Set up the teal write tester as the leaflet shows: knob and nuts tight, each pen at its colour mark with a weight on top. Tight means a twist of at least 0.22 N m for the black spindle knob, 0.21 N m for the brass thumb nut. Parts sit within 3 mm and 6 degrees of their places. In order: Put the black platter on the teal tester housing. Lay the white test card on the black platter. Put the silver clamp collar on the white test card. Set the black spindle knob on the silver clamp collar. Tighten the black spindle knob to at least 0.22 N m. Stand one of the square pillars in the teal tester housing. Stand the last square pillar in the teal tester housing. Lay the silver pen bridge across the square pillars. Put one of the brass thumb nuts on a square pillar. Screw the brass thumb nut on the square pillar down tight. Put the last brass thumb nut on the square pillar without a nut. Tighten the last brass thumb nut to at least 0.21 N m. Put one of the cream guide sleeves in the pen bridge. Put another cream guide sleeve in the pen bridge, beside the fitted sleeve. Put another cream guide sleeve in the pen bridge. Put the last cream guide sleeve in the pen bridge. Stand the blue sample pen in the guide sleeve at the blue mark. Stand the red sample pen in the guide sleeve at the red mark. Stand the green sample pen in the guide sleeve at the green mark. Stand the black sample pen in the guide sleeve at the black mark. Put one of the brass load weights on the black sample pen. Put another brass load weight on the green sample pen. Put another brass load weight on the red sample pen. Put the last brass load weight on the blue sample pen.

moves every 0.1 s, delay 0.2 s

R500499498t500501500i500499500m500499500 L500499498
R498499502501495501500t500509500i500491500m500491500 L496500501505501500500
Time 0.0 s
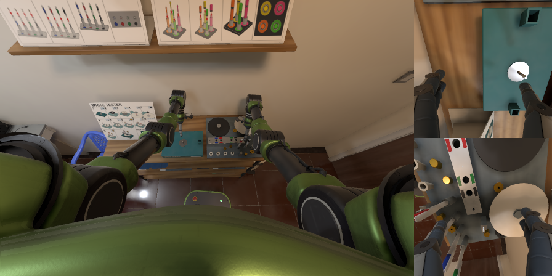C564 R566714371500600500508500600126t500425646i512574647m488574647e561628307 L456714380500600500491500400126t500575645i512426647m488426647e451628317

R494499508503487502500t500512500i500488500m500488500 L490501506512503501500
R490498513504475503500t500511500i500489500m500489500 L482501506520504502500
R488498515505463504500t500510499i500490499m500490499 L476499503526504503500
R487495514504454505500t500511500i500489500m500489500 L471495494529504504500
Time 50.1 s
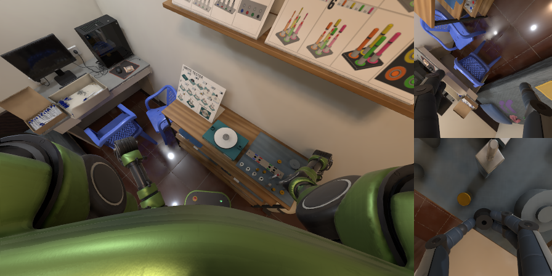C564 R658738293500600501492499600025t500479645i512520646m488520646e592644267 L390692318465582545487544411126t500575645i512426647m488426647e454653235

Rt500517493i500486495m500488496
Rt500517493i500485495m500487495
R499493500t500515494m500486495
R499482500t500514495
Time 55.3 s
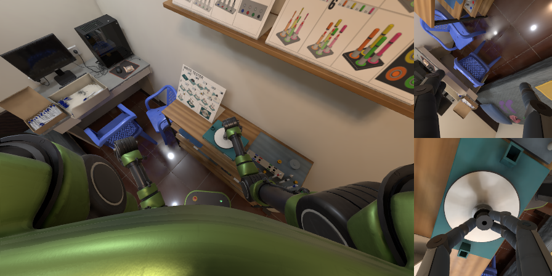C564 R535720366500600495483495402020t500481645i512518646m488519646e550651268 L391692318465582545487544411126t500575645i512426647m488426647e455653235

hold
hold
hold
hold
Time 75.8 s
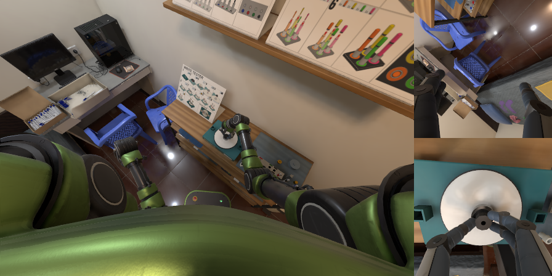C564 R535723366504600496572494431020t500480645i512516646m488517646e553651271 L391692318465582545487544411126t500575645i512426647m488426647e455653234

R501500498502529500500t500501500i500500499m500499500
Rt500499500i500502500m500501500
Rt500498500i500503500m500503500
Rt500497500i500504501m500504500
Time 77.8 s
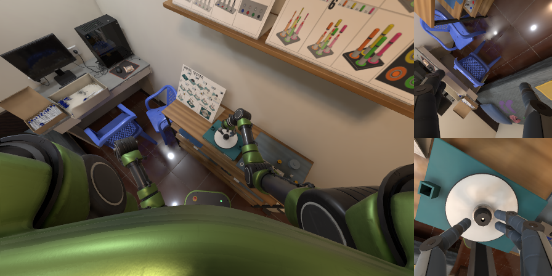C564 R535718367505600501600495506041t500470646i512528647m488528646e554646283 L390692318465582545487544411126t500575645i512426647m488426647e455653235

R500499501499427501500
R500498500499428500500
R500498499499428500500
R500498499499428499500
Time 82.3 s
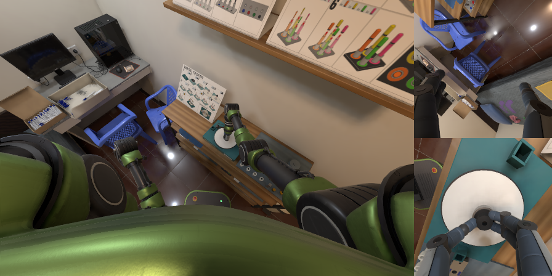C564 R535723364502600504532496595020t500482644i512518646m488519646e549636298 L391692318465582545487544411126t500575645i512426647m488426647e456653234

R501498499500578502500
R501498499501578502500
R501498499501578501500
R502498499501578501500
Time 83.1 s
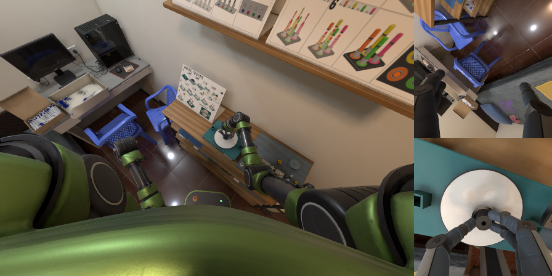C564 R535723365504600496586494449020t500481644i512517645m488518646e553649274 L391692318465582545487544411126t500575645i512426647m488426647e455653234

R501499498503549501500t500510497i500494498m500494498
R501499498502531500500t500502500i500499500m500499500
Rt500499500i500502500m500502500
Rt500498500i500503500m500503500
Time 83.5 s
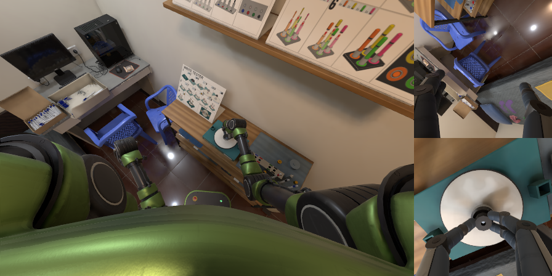C564 R535723366501600496541496409021t500479645i512516646m488517646e552652267 L391692318465582545487544411126t500575645i512426647m488426647e455653234

Rt500498499i500504500m500504500
Rt500495499i500508500m500507500
Rt500493500i500508501m500507501
Rt500493501i500507501m500506501
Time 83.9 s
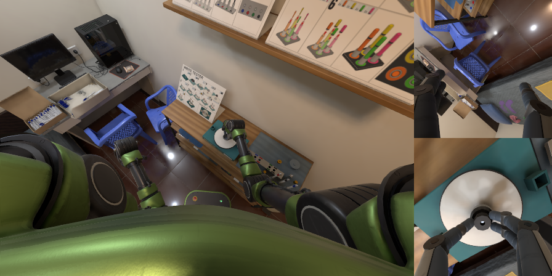C564 R535723366502600496537496407031t500475644i512522646m488523646e552652267 L391692318465582545487544411126t500575645i512426647m488426647e455653235

Rt500497501
R500494500501495500500m500502500
R500488500501487500500
R500485500500473500500i500501500m500501500
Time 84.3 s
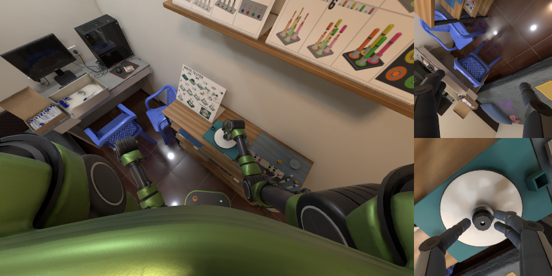C564 R535723366502600497539496408040t500470645i512527647m488527647e552652267 L391692318465582545487544411126t500575645i512426647m488426647e455653235

R500486500500458500500
R500491501500445500500
R499495502500436501500
R499498503500430501500
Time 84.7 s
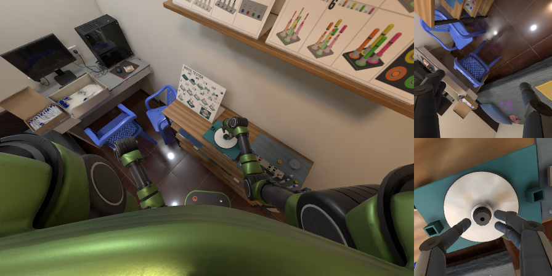C564 R535719366504600497572496430041t500470645i512528647m488528647e553651270 L391692318465582545487544411126t500575645i512426647m488426647e455653235

R498498503500428501500
R499498503500427501500
R499498502499428501500
R500498502499428501500
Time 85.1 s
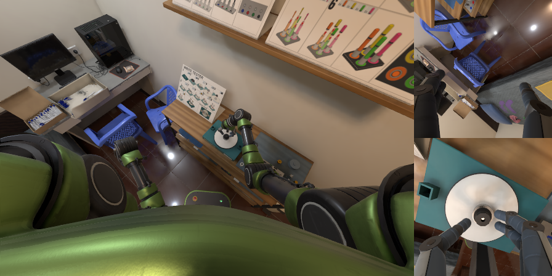C564 R535719367505600501600495504041t500470645i512528647m488528647e554646282 L390692318465582545487544411126t500575645i512426647m488426647e455653235

R500498501499428500500
R500498501499427500500
R500498500499427500500
R500498499499427500500
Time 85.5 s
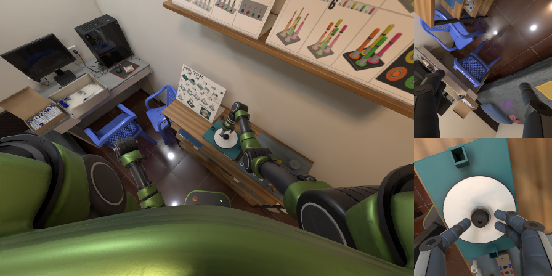C564 R535719368502600504555495583041t500470645i512528647m488528647e551638296 L390692318465582545487544411126t500575645i512426647m488426647e455653235

R501499498499428499500
R501499498499428499500
R501499497499428498500
R502499498500427498500
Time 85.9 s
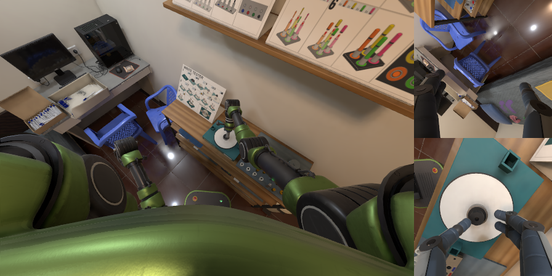C564 R535719368498600504486496599041t500470645i512528647m488528647e546632303 L391692318465582545487544411126t500575645i512426647m488426647e455653234

R502499497500427499500
R502499496500427499500
R502499496501427499500
R502499496501427499500
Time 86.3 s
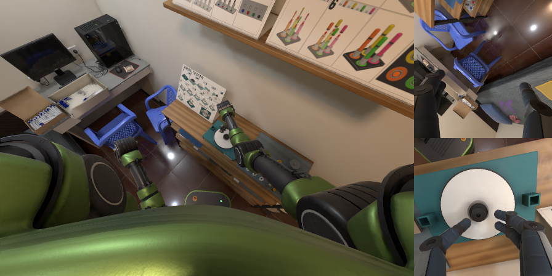C564 R535718368495600501417496555041t500470645i512528647m488528647e542637296 L391692318465582545487544411126t500575645i512426647m488426647e455653234

R502499495501427499500
R502499496501428499500
R502500496502428499500
R501502497502432499500
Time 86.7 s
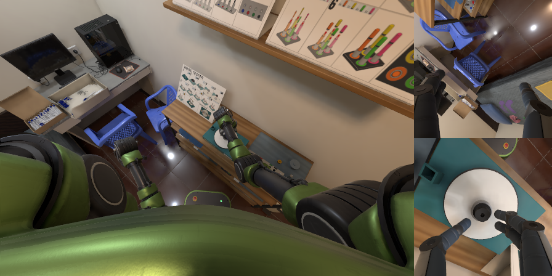C564 R535718367496600497406495465041t500470645i512528647m488528647e544646282 L391692318465582545487544411126t500575645i512426647m488426647e455653235

R501506497502439500500t500502500i500497500m500497500
R501510498502454500500i500498500m500498500
R501513498502470500500t500509498i500493498m500493498
R500511499t500505500i500495500m500495500
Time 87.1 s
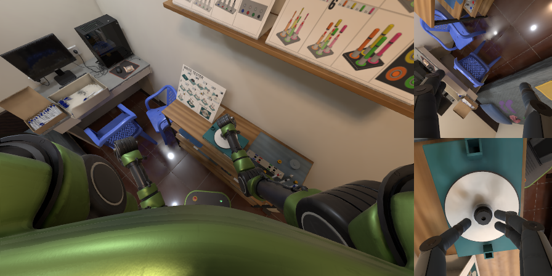C564 R535721366499600496447496415037t500472645i512526647m488526647e548650271 L391692318465582545487544411126t500575645i512426647m488426647e455653235

Rt500511500i500489500m500488500
R500502499t500510501i500490501m500490501
Rt500511500i500489500m500490500
Rt500506497i500496498m500495497
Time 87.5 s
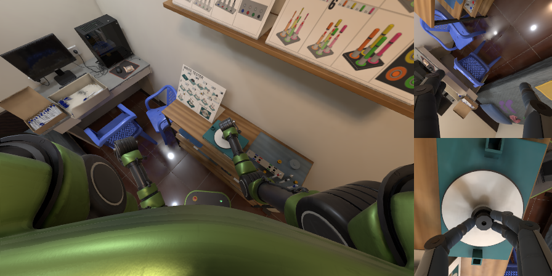C564 R535723366499600497455497411022t500480646i512519647m488519647e549651269 L391692318465582545487544411126t500575645i512426647m488426647e455653235

Rt500516491i500489494m500487493
Rt500522488i500484492m500482491
Rt500518492i500488495m500486495
R501498499500506500500t500518492i500488495m500486494
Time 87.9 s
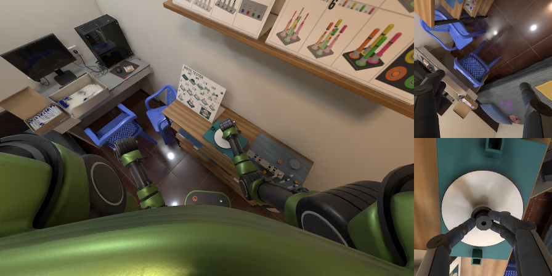C564 R535723366499600497455497411020t500481644i512517646m488518646e549651269 L391692318465582545487544411126t500575645i512426647m488426647e455653235

R501498499500520500500t500515494i500489496m500488496
R502498499500537500500
R502498499500554500500
R502498498500566500500m500487495
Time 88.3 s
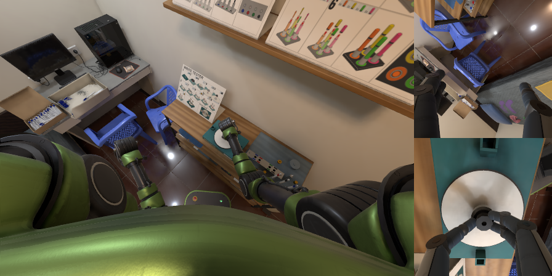C564 R536723366498600497433496426020t500481644i512518646m488518646e548650271 L391692318465582545487544411126t500575645i512426647m488426647e455653235

R502498498500573500500
R502498498500576499500t500518492i500487495m500485494
R502498498500577499500t500520491i500485494m500483493
R502498497499577499500t500522490i500483493m500481492
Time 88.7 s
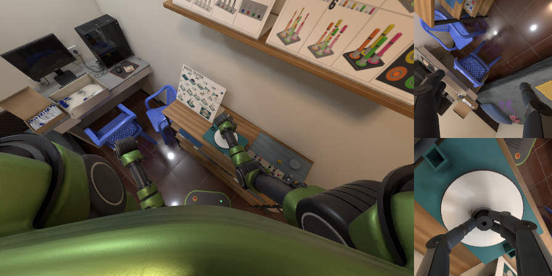C564 R536723365495600500401495488020t500481644i512518646m488518646e544645283 L391692318465582545487544411126t500575645i512426647m488426647e455653235

R501498497499577499500
R501498497499577500500
R501497498499578500500i500482493
R501497498499578500500
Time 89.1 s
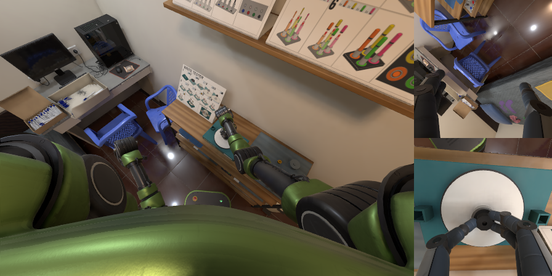C564 R536724365497600504437495577019t500482644i512518646m488518646e543637296 L391692318465582545487544411126t500575645i512426647m488426647e455653234

R501498498499578501500
R500498498499577501500
R500498498499577501500
R500498499500578501500
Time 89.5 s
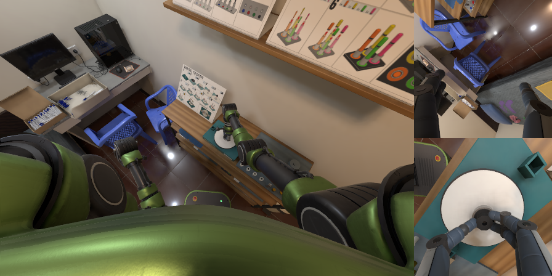C564 R535723364502600504520495598019t500482644i512518646m488518646e548635299 L391692318465582545487544411126t500575645i512426647m488426647e456653234

R501498499500578502500
R501498499500578502500
R501498499501578502500
R501498499501578501500
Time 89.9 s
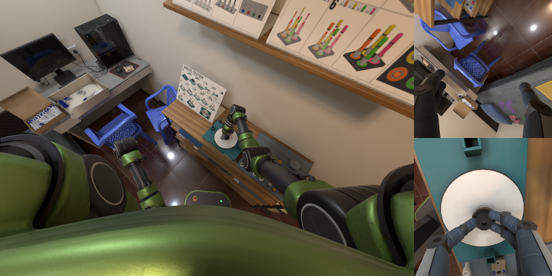C564 R535724365504600502583495556019t500482644i512518646m488518646e552641291 L391692318465582545487544411126t500575645i512426647m488426647e455653234

R502498499501578501500
R502498499501575502500
R502498499502566502500
R502498498502551501500t500514495i500490496m500489496
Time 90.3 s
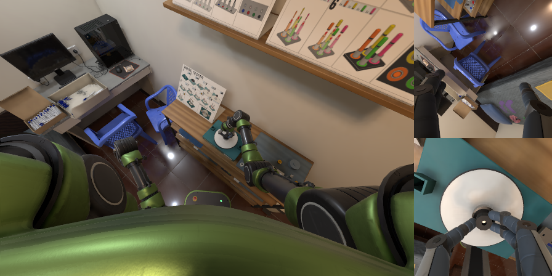C564 R535724365505600497596495472020t500481644i512517646m488517646e554648277 L391692318465582545487544411126t500575645i512426647m488426647e455653234

R501499498502532501500t500503499i500500499m500498499
Rt500499500i500504501m500501500
R501499498502507500500t500498500i500505501m500502500
Rt500497500i500505501m500504500
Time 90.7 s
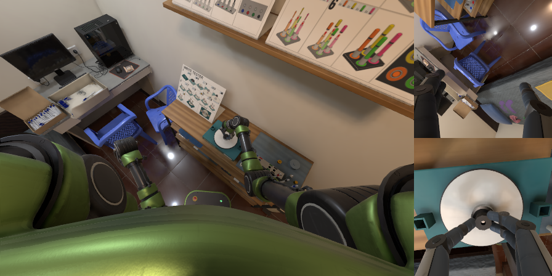C564 R535723365502600497574496433021t500479644i512517645m488518646e553651271 L391692318465582545487544411126t500575645i512426647m488426647e455653234

Rt500495500i500509500m500508500
Rt500493500i500508500m500508500
Rt500493501m500506501
Rt500497501m500504501
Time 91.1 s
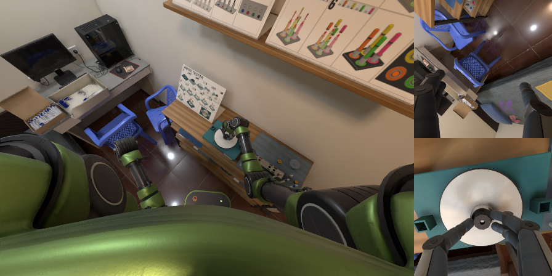C564 R535723366503600498572497431036t500473645i512526646m488526646e553651270 L391692318465582545487544411126t500575645i512426647m488426647e455653235

hold
R500499499500499500500i500501500
R500495501500494500500
R499489503500486500500
R499486506500472500500
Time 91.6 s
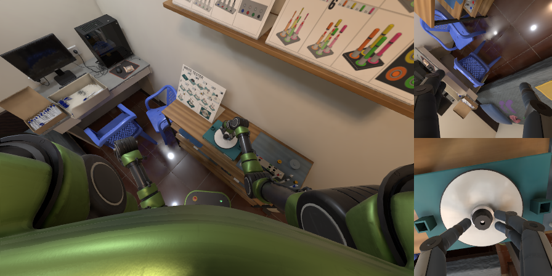C564 R535723366503600498573497431040t500471645i512528646m488528647e553651270 L391692318465582545487544411126t500575645i512426647m488426647e455653235

R499487507500457500500
R499491506500444500500
R499495503500435500500
R500500498500434501500
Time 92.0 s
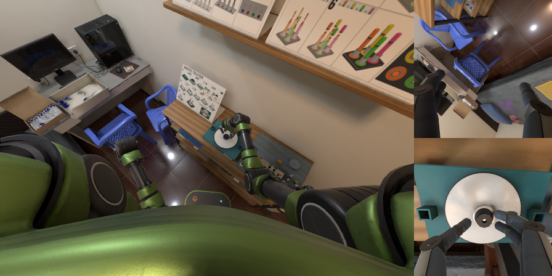C564 R535719368504600499595496469040t500471645i512528646m488528647e553648278 L391692318465582545487544411126t500575645i512426647m488426647e455653235

R501504492499438501500t500502500i500498501m500497500
R501509490499453501500t500504499i500498500m500497499
R501512490499469501500t500502500i500499500m500498500
R500510493t500509500i500492500m500491500
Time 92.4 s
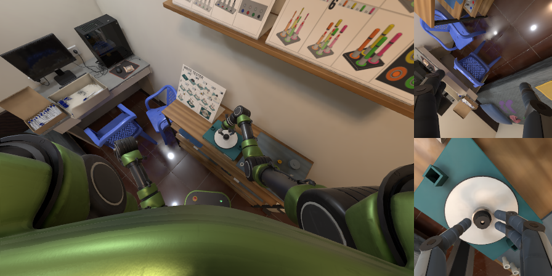C564 R535721367503600502593496538037t500472645i512527647m488526647e553643288 L391692318465582545487544411126t500575645i512426647m488426647e455653235

R501506496t500511500i500488500m500489500
Rt500511500m500488500
Rt500501500i500492500
R501500499t500508497i500495498m500496498
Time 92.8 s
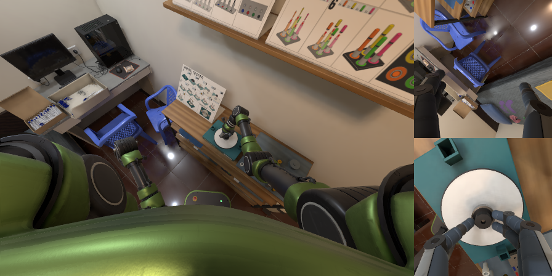C564 R535723365502600502587497550023t500479646i512520647m488519647e553642290 L391692318465582545487544411126t500575645i512426647m488426647e455653235

Rt500519491i500488494m500489494
Rt500527486i500482491m500483491
Rt500525487
R501499499500505499500t500525488i500481492m500482493
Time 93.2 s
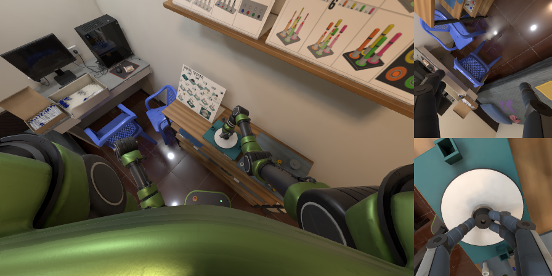C564 R535723365502600502587497550019t500481644i512518646m488517646e553642290 L391692318465582545487544411126t500575645i512426647m488426647e455653235

R501499499500517500500t500524489i500480492
R501499499500529500500
R501499498501537500500
R501499498501540500500
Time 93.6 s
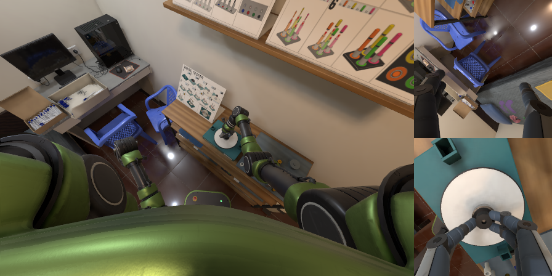C564 R535724365503600501591497541019t500482644i512518646m488517646e553643288 L391692318465582545487544411126t500575645i512426647m488426647e455653235

R501499499501541500500
R501498500500537500500
R501499499500525501500
hold
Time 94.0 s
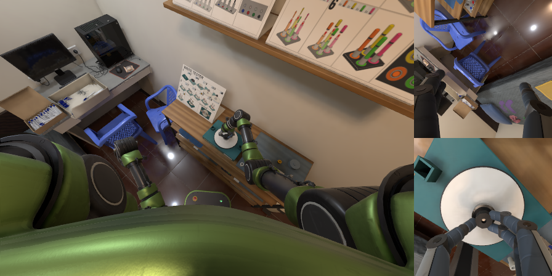C564 R535723365504600500600496494018t500482644i512518646m488515646e554647280 L391692318465582545487544411126t500575645i512426647m488426647e455653235

R501499497
R501499497500503500500
hold
hold
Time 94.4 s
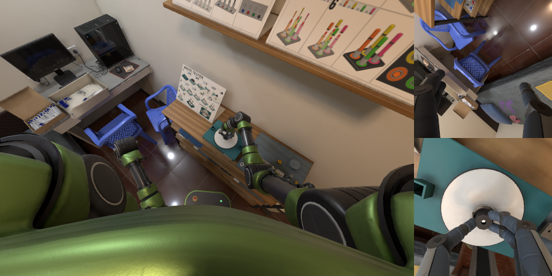C564 R535723365503600500599497484018t500482644i512517646m488516646e554648278 L391692318465582545487544411126t500575645i512426647m488426647e455653234

R501499497500511500500
R501499497500520500500
R501499497500528500500
R500499496500531500500
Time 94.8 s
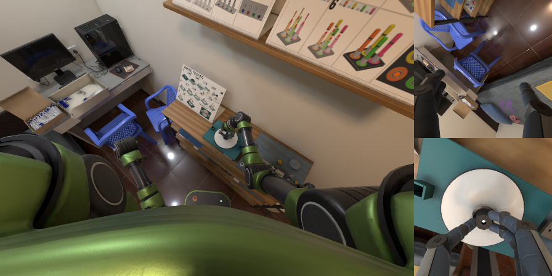C564 R535723365503600500597497475018t500482644i512516646m488516646e554649276 L391692318465582545487544411126t500575645i512426647m488426647e455653234

R500499496500532500500i500483493m500481492
R500499496500531500500t500519492i500488495m500485494
R500499496500523500500t500506498i500496499m500494499
R500499495500515500500t500499500i500501500m500501500
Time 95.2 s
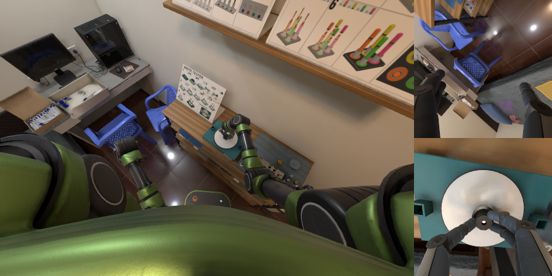C564 R535723365503600499583497445018t500481644i512516646m488518646e553650271 L390692318465582545487544411126t500575645i512426647m488426647e455653234

Rt500498500i500503500m500501500
Rt500498500i500505500m500502500
Rt500498500i500504500m500504500
R500500499t500493500i500509500m500509500
